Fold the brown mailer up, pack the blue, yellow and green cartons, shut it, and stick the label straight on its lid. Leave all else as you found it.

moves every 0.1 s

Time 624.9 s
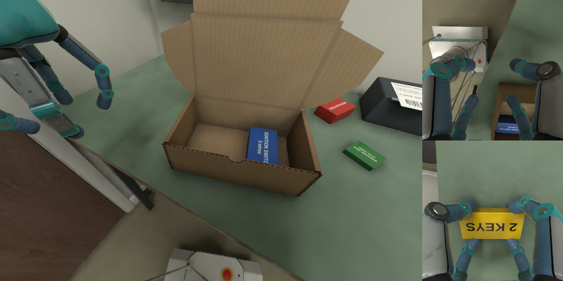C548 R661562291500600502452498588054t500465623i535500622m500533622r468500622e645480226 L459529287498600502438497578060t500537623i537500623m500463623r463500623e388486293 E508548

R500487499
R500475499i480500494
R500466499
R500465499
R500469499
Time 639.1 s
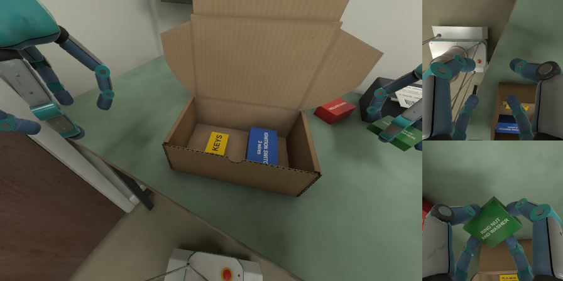C548 R573540292500600502409501460045t500471622i531500622m500529622r468500623e635481252 L459529287498600502438497578060t500537623i537500623m500463623r463500623e388486293 E508548

R465478469500512500500
R462479473500513501500
R458484486500513501500
R455490499500513500500
R453495510499513500500
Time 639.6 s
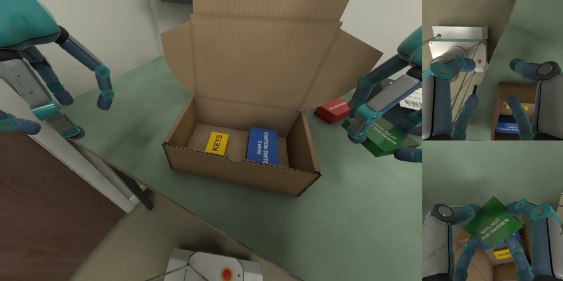C548 R551532284500600502402500483045t500471622i531500622m500529622r468500623e623485265 L459529287498600502438497578060t500537623i537500623m500463623r463500623e388486293 E508548

R452498517500513500500
R451499519500512500500
R451499519500512500500
R451499519501513501500
R451499519501513501500i482499494r519499493
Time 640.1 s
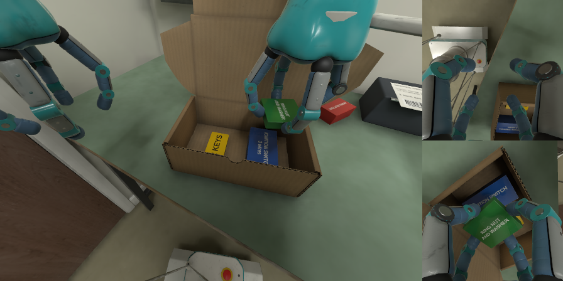C548 R523532295500600502400500507045t500471622i531500622m500529622r468500623e597489281 L459529287498600502438497578060t500537623i537500623m500463623r463500623e389486293 E508548

R453500518500512500500
R455502517501511500500
R464510514501509501500i482499494r519499493
R476520510501506501500i482499494r519499494
R488530505501503501500i482499494m501483494r519499494
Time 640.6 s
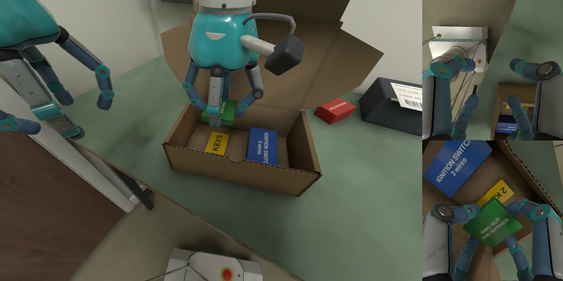C548 R505537302500600502403500523045t500471622i531500622m500529622r468500623e575490285 L459529287498600502438497578060t500537623i537500623m500463623r463500623e389486293 E508548

R496536501i482499494m501483494r519499494
R499536499500500500500i482499494m501483494r519499493
R500532499i482499494m501483494r519498493
R500523500i482498494m501483494r519498493
R500515500i482498494m501483494r519498494
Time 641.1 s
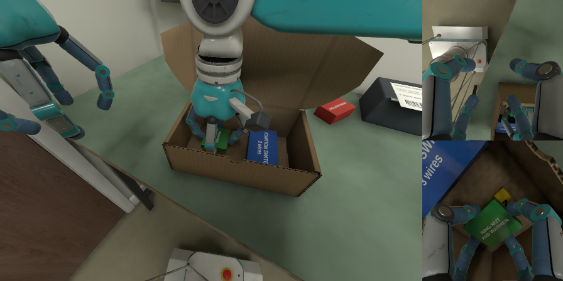C548 R504556303500600502403500524045t500471622i531500622m500529622r468500623e573499282 L459529287498600502438497578060t500537623i537500623m500463623r463500623e388486293 E508548

R500509499i482498494m501483494r519498494
R500505499i482498494m501483494r519498494
Ri482498494m501483494r519498494
Rt500510496i482498494m501483494r519498493
Ri482498494m501483494r519498493
Ri482498494m501483494r519498494
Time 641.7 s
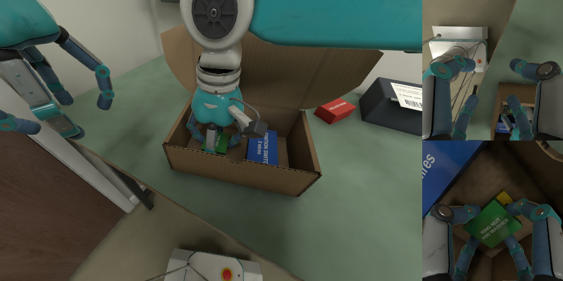C548 R504559303500600502403499524045t500471622i531500622m500529622r468500623e573500281 L459529287498600502438497578060t500537623i537500623m500463623r463500623e388486293 E508548

Ri482498494m501483494r519498494 L500498500500501500500
Ri482498494m501483494r519498494 L500497502499503500500
Ri482498494m501483494r519498494 L501495505499506500500t500499500i498500500m500502500r502500500
Rt500510497i482498494m501483494r519498494 L503491509499511499500i499500500m500501500r501500500
Rt500508498i486498496m501487496r515498496 L503488512499515498500
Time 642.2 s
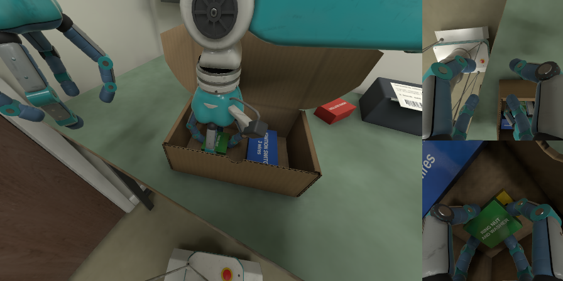C548 R504559303500600502403499524045t500471622i531500622m500529622r468500623e573500281 L460527289498600501446499584059t500536623i536500623m500464623r464500623e389484293 E508548

Rt500503499i495499499m500495499r505499499 L503486514499517498500t500495499i494500499m500506499r507500499
Rt500499500i501500500m500501500r499500500 L504486515498518498500t500499500i499500500m500501500r501500500
Rt500498500i502500500m500502500r498500500 L504486516498518498500t500496499i494500499m500506499r506500499
R500498499t500500499i499500500m500500499r501500500 L504486516499518498500t500500501i500500501m500500501r501500500
Rt500499500i501500500m500501500r499500500 L504486515500519497500r499500500
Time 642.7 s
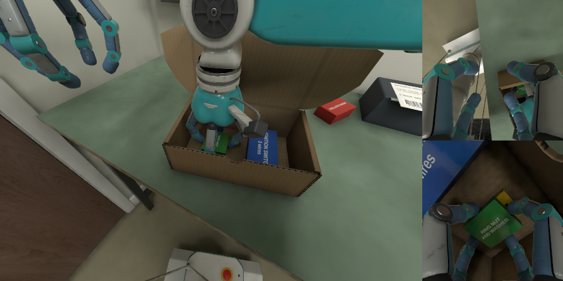C548 R504558303500600502403499524049t500469622i533500623m500531622r466500623e573500281 L462519299502600498481503598051t500533623i532500623m500468623r469500623e389479295 E508548

R500497499t500497500i503500500m500503500r497500500 L504486515499519497500i500500501m500500501r500500501
R500493499t500493501i507500500m500507501r494500500 L504485516499518497500t500499500i501500500m500500499r499500501
R500487499r495500500 L505486515500518497500t500498499i498500499m500502499r501500500
R500476499i503500500r497500500 L505488514500518497500i499500500m500501500
R500464499t500498500 L506490514500519497500r502500499
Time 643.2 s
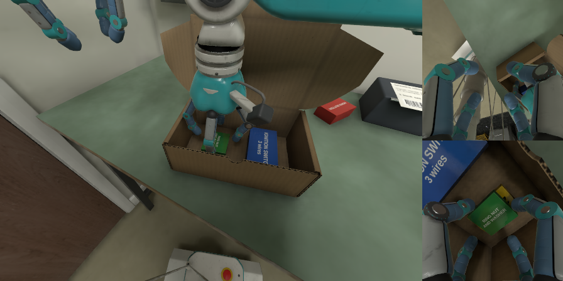C548 R504551303500600502403499524062t500463623i539500623m500538623r461500623e574498282 L465513308507600495516504599050t500532623i532500623m500469623r468500623e391476297 E508548

R501455499 L508493514500519497500t500496499i494500498m500505499r507500498
R504451498500499500500i499500501m500499500r501500500 L510496513500518497500t500499500i498500500m500502500r502500500
R513453494500496501500e515477507 L510498513500518497500t500497499i494500498m500506498r505500499
R524458491500493502500t500503500i497500500m500497500r503500500e528477504 L510498513500518497500t500500501i501500501m500500501r499500501
R537465488500488503500i495500499m500495499r505500499e543473500 L511498512501518497500t500498500i497500499m500504499r503500499
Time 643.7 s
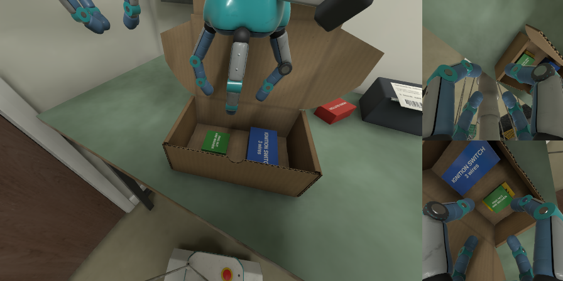C548 R510528301498600502402497518061t500462623i538500623m500537623r462500623e581486286 L469512315510599492547503588043t500529622i527500622m500473622r473500622e396476300 E508548

R546471485500485504500i497500500m500497500r503500500e554478492 L511498512501519496500t500499501i501500501m500499501r499500501
R551473483501484504500t500502500i496500500m500496500r503500500e557485484 L511498513501519496500t500498499i496500499m500504499r504500499
R551474483501483504500t500507498i490500498m500491498r509500498 L511497513501518496500t500499501i500500501m500499501r499500501
R549477488501483504500t500502500i499500500m500499500r502500500 L511497512501518496500t500497499i496500499m500504499r504500499
R546480496501483504500t500504499i494500499m500494499r506500499 L511498512501518496500t500499501i501500501m500499501r499500501
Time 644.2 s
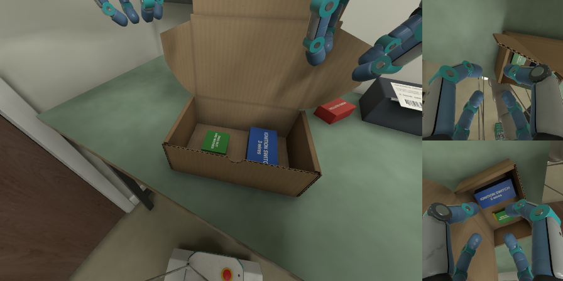C548 R539513293488599503402489484048t500468622i530500622m500530622r469500622e611477277 L476511323514598489577497564038t500526623i525500622m500475622r474500622e402476303 E508548

R541484510502483504500t500501501i499500501m500499501r501500501 L511498513502518496500t500497499i496500499m500505499r504500499
R536489523502483504500t500501500i498500500m500498500 L510498513502518496500t500501501i501500501m500499501r499500501
R531493530503484504500t500505499i492500498m500492498r508500498 L510498512502517496500t500500501
R527496531503485504500t500504501i497500501m500497501r504500501 L509498511501516496500t500501501
R520497525503488503500t500503501i498500501 L507498508501512497500
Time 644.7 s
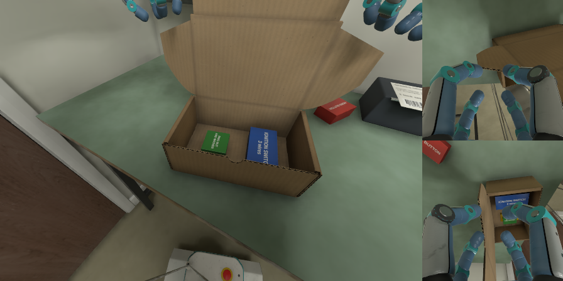C548 R555509305480598503411483457039t500472622i525500622m500524622r475500622e625474266 L481511329516598486592490539038t500526624i526500623m500475623r474500623e409476305 E508548

R513497516502492501500t500498501i502500501m500502501r499500501 L504498505501508498500
R506498507t500504499i493500498m500494498r507500498
Rt500502500i501500500m500501500r500500499
Rt500502500i501500500m500501500r499500500
Ri503500501m500503501r497500501
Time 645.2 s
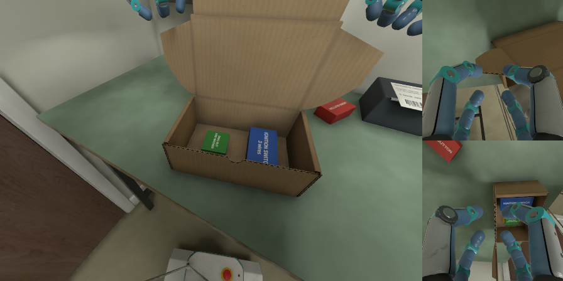C548 R559509310479598503414483451036t500475623i524500622m500524623r476500622e626474265 L483511331517598486594488532039t500526624i526500623m500474623r474500623e410476305 E508548

hold
hold
hold
R499498498
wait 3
R500499500 L500499500
R501499502 L500499502 B498500500
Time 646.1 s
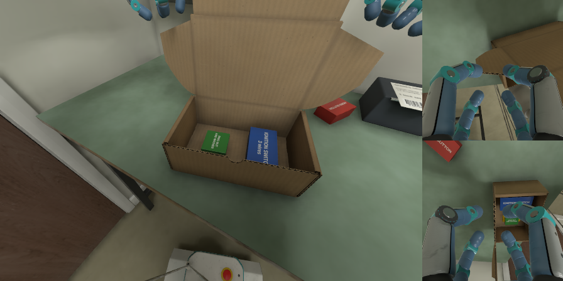C548 R558508310479598504414483451038t500474623i526500623m500526623r475500623e625474265 L482511331517598486594488532039t500526624i526500623m500474623r474500623e410476305 E508548

R501499504 L501498504 B495500500
R501498505 L501498505 B493500500
R501498507 L501498507 B491500500
R501499510 L501499510 B490500500
R501499511 L502498511 B488500500
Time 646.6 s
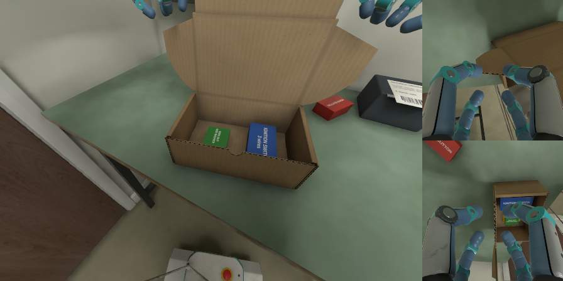C548 R559508314479598503414483451038t500474623i526500623m500526623r475500623e624474267 L483511335517598486594488532039t500526624i526500623m500474623r474500623e413475306 E508548

R502499512 L502498513 B486500500
R502498513 L502498513 B486500500
R502498514 L502498514 B485500500
R502498515 L502499515 B484500500
R502498513 L502498513 B485500500
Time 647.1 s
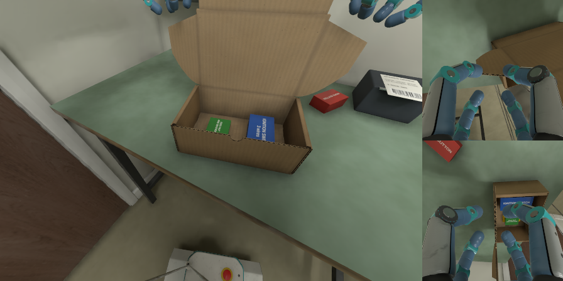C548 R560508322479598503414483451038t500474623i526500623m500526623r475500623e621474270 L484511343517598486594489532039t500526624i526500623m500474623r474500623e418473307 E508548

R502498512 L502498512501500499500 B486500500
R501499513 L502499512 B486500500
R501499512 L501499512 B487500500
R502498508 L501498509 B490500500
R502499507 L501498507 B491500500
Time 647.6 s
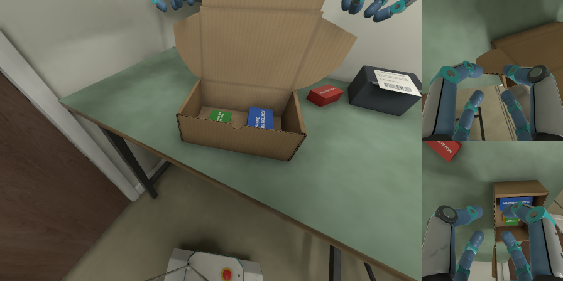C548 R561508329479598503414483451038t500474623i526500623m500526623r475500623e618473273 L485511350518597486594488532039t500526624i526500623m500474623r474500623e423471309 E508548

R501500506 L501499506 B493500500
R500498503 L500498503 B496500500
hold
R500499500
hold
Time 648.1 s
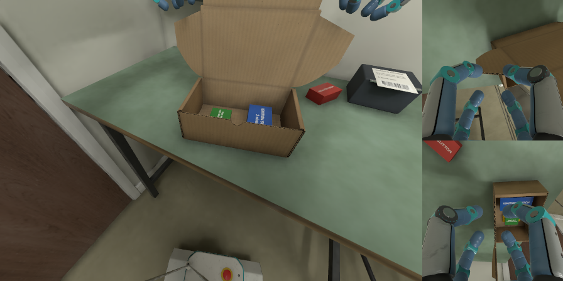C548 R561508331479598503414483451038t500474623i526500623m500526623r475500623e616473274 L485511352517598486594488532039t500526624i526500623m500474623r474500623e425471308 E508548

hold
hold
hold
R499504499t500501500i499500500m500499500 L501504498t500499500i499500500m500501500r501500500
R497510500501499500500t500503499i495500499m500495499r505500499 L502511497501500500500t500497500i497500500m500503500r503500500
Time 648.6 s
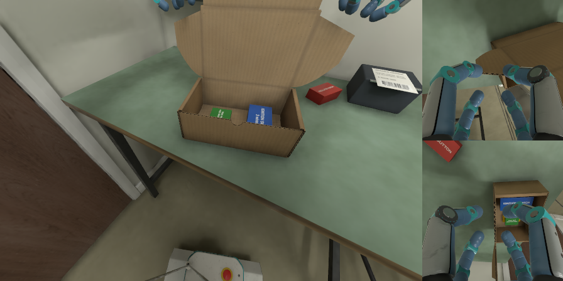C548 R561509331479598503414483451037t500475623i526500623m500526623r475500623e616473274 L485512351517598486594488532038t500526624i526500623m500474623r474500623e424471308 E508548

R495517500t500502500i498500500m500498500r502500500 L503518496t500495498i494500498m500506498r505500498
R494521500501499500500t500503499i495500498m500495498r505500498 L503522495501499500500t500496500i497500500m500503500r503500500
R495520500t500502501i499500501m500499501r501500501 L502518495501497500500t500497499i497500499m500504499r503500499
R496515499501501500500t500502499i496500499m500496499r504500499 L501510495501495500500t500495498i493500497m500507497r507500497
R497508498501504499500t500501501i499500501m500499501r500500501 L499503495500494500500t500497500i496500500m500503500r504500500
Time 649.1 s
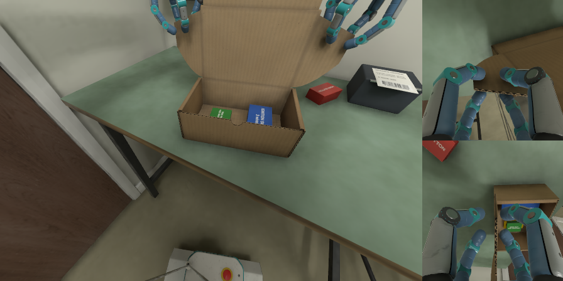C548 R559519331479598504415484450030t500478623i522500622m500522622r478500622e615479273 L487521350518598489593487534029t500521623i522500622m500479623r478500622e423477308 E508548

R498501496500507500500t500502499i498500499m500498499r502500499 L499499496500492500500t500497501i498500501m500503501r502500501
R499499496500508500500t500505499i494500498m500494498r506500498 L499498495500489500500i500500502r500500502
R499499496500509500500t500504501i496500501m500496501r503500501 L498499493499486501500t500497501i497500501m500503501r502500501
R497498494498514500500t500503501i498500501m500498501 L499498491498481502500t500499500i499500500m500501500r501500500
R496498492496519500500t500503501i498500502m500498502r501500502 L500498490497477503500t500496497i494500497m500506497r505500497
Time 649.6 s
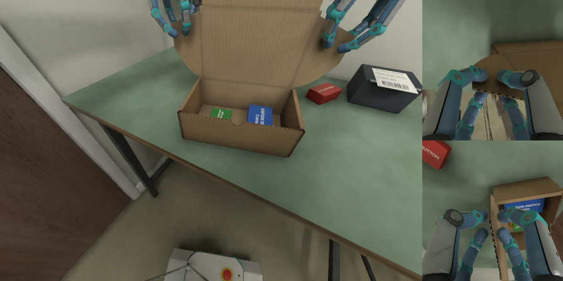C548 R558521330480598507408484463021t500482623i517500622m500517622r482500622e616480273 L486521347519598492584488553020t500517623i518500623m500483623r482500623e419478307 E508548

R495498492494521500500t500503500i497500500m500497500r504500500 L500498489497475503500t500491496i487500494m500512494r512500495
R494498492494523501500t500504498i495500498m500495498r505500498 L499499489497474502500i489500495m500511495
R493498492495524501500t500508496i489500495m500489495r511500495 L500499489496474502500t500492497i487500494m500511495r512500495
R493499492496524501500t500507497i493500497m500492496r506500497 L501498489496474502500i488500494m500508496r511500494
R492498493496524502500i495500498m500493497r505500498 L503498489496474502500t500496498i488500494
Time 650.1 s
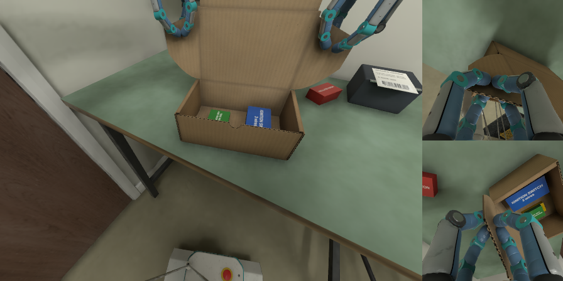C548 R555521326482598506402481511015t500484623i509500620m500513622r490500620e615481273 L486521341517598495546497589002t500508620i512500621m500493619r489500620e416479306 E508548

R491498494496524502500t500507497i497500498m500492496r503500498 L504498490496474501500t500497498r509500495e501507499
R491498495497524502500t500508496i496500498m500491496r504500498 L506498490496475500500r508500496
R490499496497525503500i496500498r504500498 L507498490495475500500i489500494
R490499497497524503500t500508497i495500498m500492496r505500498 L508498491495474499500i490500495m500506497r507500497
R490498497497524503500t500507497m500492496 L509499491496474499500
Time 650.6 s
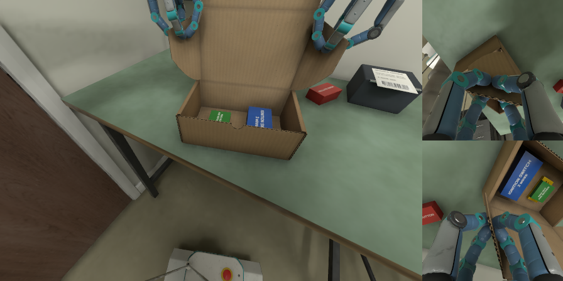C548 R550521323481598507418480554009t500488622i507500619m500510621r492500619e614483273 L489521337519598496498505600002t500508619i512500621m500493619r490500620e415482305 E508548

R489499498498524504500e498502501 L509499492496475499500m500507496
R490499499499524504500t500504498i497500498m500494497r503500499 L510499493496475498500
R490499500499524504500t500502499i498500499m500496498r501500499 L510499494496474497500r505500497
R489500500500522504500t500501500i499500500m500497499r500501500 L510500495498475497500
R491504495506517503500t500499500i500501500m500498499r499500500 L508502492501479496500
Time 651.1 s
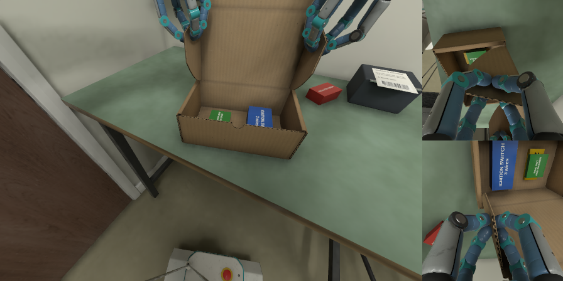C548 R545520323479597514452477585008t500488622i508500620m500510621r491500620e613485273 L494521334524597500452512587003t500508619i511500621m500492619r491500620e416484305 E508548

R492508488512511502500m500499499r499500501 L505506488506484494500
R493512481518505500500i501501500 L501511482514491492500m501509495
R494516479523501498500i498501499r503501499 L497516478521498491500m501510494r506500497
R495518479524498497500t500502500i496501498m500497499r506501497 L495521477524502491500
R496520480524496496500t500503499i494501497m500496498r508501496 L494524479524504492500
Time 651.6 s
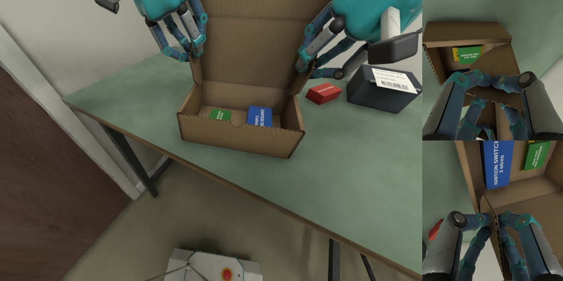C548 R542526316482588544460452578009t500488622i509500620m500510621r489500621e619494266 L494525327535589528440499580003t500508619i511500620m500491620r490500620e403494298 E508548

R497523482524494495500i494501497r508501496 L494528482523506494500
R497523485522493495500t500501499i495501497r505501497 L494529485522507495500
R498519489517494495500i497501498m500498499r505501498 L497525488517506496500e484531471
R499514493513495495500t500500501i497501498m500499500r504501498 L498519493512505498500e495545462
R499508496507497497500t500501500i495501497m499498500r505501498 L499513497505503500500e501540467
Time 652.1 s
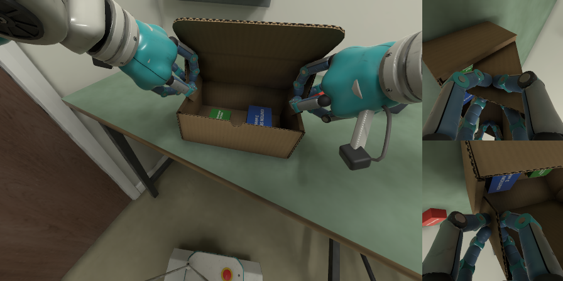C548 R541537309483565574448430549008t500488622i509500621m500510621r489500621e621505255 L491536319549565558447469579005t500509619i510500620m500491620r491500620e394512282 E508548

Ri494501496m499497499r506501497
Ri496501498m499498499r505501498 L500505501i492499496m501511493r505499497
Rt500499500i498501498m499500499r504501498
Ri499501499m499500500r503501499 Lt500497499i493499496m501510493r504499498
R499500500500500499500t500500501r501500499 Lt500498500i494499497m501509494r502499499
Rt500499500i501500500m500501500r499500500 Lt500499500i496499498m501507496r502499499e500497503
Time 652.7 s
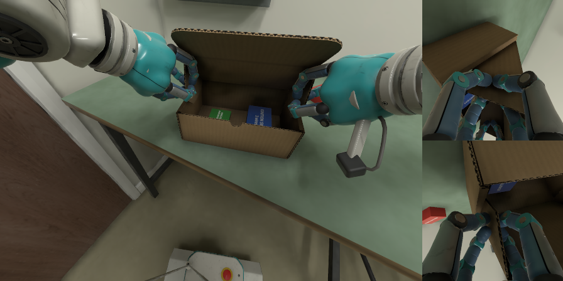C548 R541538308484564575447430548010t500487622i510500620m500511621r488500621e621507255 L491537318549564559447468579005t500509620i511500620m500491620r490500620e394517278 E508548

R500499500500500498500t500498500i502500500m500502500r498500500 L500504501498500501500i498500500m500503499r501500500
R500498499500500497500t500500499i499500500m500500499r499500500 Lt500500499i501500500m500499500r500500499
R498494495t500499500i501500500m500501500r499500500 L500503501t500502500i502500500m500498500r498500500e500496504
R497490491500500499500t500497500i503500500m500504500r497500500 L499501500498500501500t500500499i500500499m500501500r501500500e499491507
R497487488t500491500i510500501m500510501r491500501 L499498497t500501500i501500500m500500499r499500500e499492506
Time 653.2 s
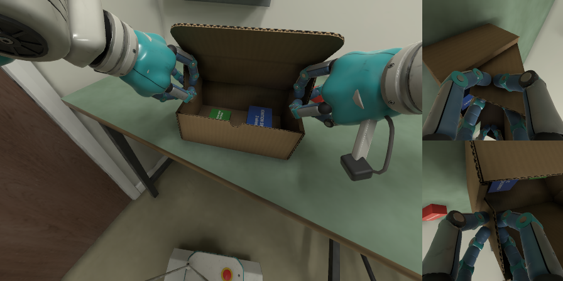C548 R541536306486564575445432548013t500485622i511500620m500512621r486500621e620506256 L491537318548565559447468579008t500511620i512500620m500489621r489500621e393514280 E508548

R497485486t500493501i507500502m500507502r494500502 L498494494t500503500i503500500m500497500r497500500
R502485487496499496500t500489500i512500502m500511502r488500502 L498492492500500501500t500505501i505500501m500495500r495500500
R509487490491497493500t500496501i508500502m500507502r494500502 L498491492t500503500r497500499
R520491496490492493500t500494500i510500501m500509501r492500501 L498489491t500506502i507500502m500492502r493500501
R528495500491487495500t500498500m500505500r496500500 L497488489t500507502i506500502m500492502r493500502
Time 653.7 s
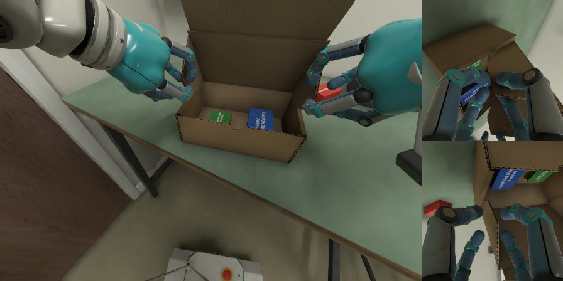C548 R543530300487571569439440551035t500474623i523500623m500523623r476500623e623500258 L490534315548566558448468579015t500514620i516500621m500486621r485500620e393513280 E508548

R533496502493486496500t500495500i507500500m500507500r494500500 L496487489498500501500t500509503i507500502m500491502r491500502
R533496503494486495500t500497500i504500500r497500500 L494487492496500503500i505500501r494500501
R532497507493485494500t500494500i506500500m500501498r494500500 L489487498492499506500t500506501i506500500m500494501r498500499
R530499511492485495500t500496500m500494497 L485486502488498508500i505500500
R526501519491486495500t500494500i506500500m500488497r493500500 L483486504486498510500t500505500i505500500m500495500r508500497
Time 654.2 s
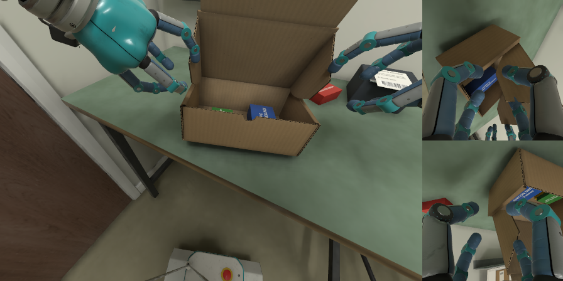C548 R559528303475582551419454535074t500468623i532500623m500556624r468500623e638479247 L487527311543576550450474583037t500525623i525500623m500475623r457500626e394507286 E508548

R521504527491486495500t500493500i507500500m500480497r492500500 L481485505485497511500t500505500i505500500m500495500r514500496
R518506532491486496500m500470498r494500500 L479485506485496511500r521500495e500473516
R519506533492486497500t500494500i507500500m500463498r494500500 L479485506485496511500t500504500i504500500m500495500r525500495
R521507532492486497500m500454498r496500500 L478485505485496510500m500497500r532500494
R522508533492487498500t500495500i506500500m500447498r494500500 L477485505485495510500t500499500i499500500m500501500r517500500e498476509
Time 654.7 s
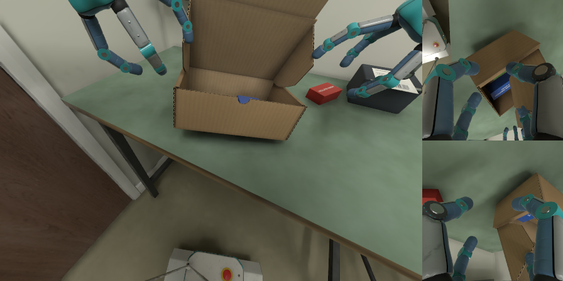C548 R563530318467590529408463512106t500459623i540500623m500579616r460500623e634473255 L480521312524594526454488588049t500531623i531500623m500469623r439500623e398495295 E508548

R523509533492487499500m500439498 L476484505485494511500t500494499i492500498m500508498r514500501e495466510
R525510532493487499500t500495500i506500500m500435499r494500500 L475484506485494511500t500492498i490500497m500511497e491462508
R508508528498486503500t500496500m500467499 L482484506487495508500t500506500i506500500m500494500r519500501e492465506
R492507524502485505500t500498500i503500500m500510504r498500500 L487485507490497507500t500510501i511500502m500489502r515500500e498469506
R485508520506485506500t500496500i504500500m500526506r496500500 L490483512i513500502m500487502r511500499e497472503
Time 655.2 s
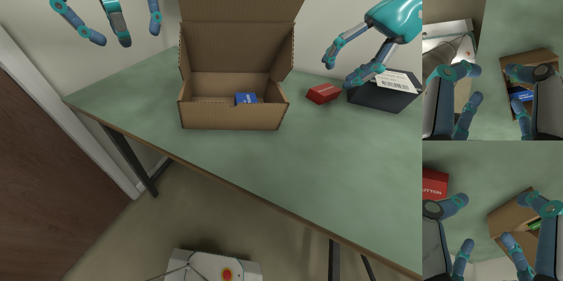C548 R568534333461591512408462491056t500454623i546500623m500523618r454500623e625478265 L470515314505600504449499586043t500529622i527500622m500473622r453500624e397476300 E508548

R482508519509486506500t500499500i501500500m500521504r499500500 L494481516501499501500t500505501r507500500e495474501
R481508518510486506500t500494500i506500500m500517501r494500500 L495481519505499499500t500504500i505500500m500495500r501500500e497480500
R481507518510486506500t500498500i502500500m500507500r498500500 L496481520506500498500i504500500m500496500r499500500
R481507518510487506500t500493500i507500500m500509500r493500500 L495481521506500498500t500504500i504500500m500496500r497500500
R481508517510487505500t500498500i502500500m500504500r497500500 L495481520506500499500t500503500
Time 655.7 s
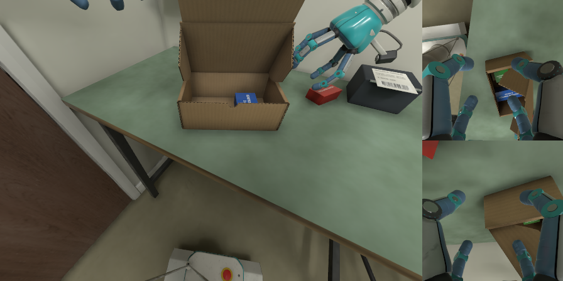C548 R557540345446583514421456458088t500449623i551500623m500550623r449500623e615486271 L466505326505599509448495585065t500539623i539500623m500461623r461500623e395466300 E508548

R485506514510489504500t500495500i506500500m500506500r494500500 L497484516505500499500m500497500r497500500
R489503510507492503500m500504500 L498488511504500499500
R494501505504496502500 L498493505t500501500i501500500r499500500
L499496501
hold
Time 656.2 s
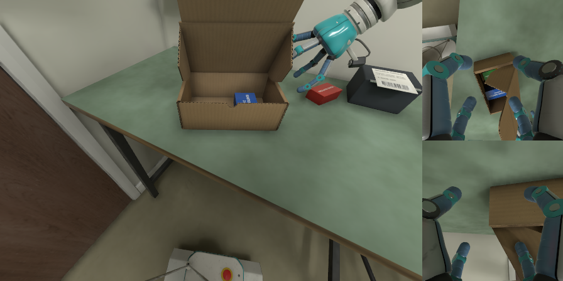C548 R552542350440579516429457444098t500444623i556500623m500556623r444500623e609491274 L465500332506599514448491585069t500541623i541500623m500458623r458500623e395464300 E508548

hold
Rm500502500
hold
Rm500502499
Rm500502499 L500499498
hold
R500498500m500502500
Rm500502500
Rm500501500
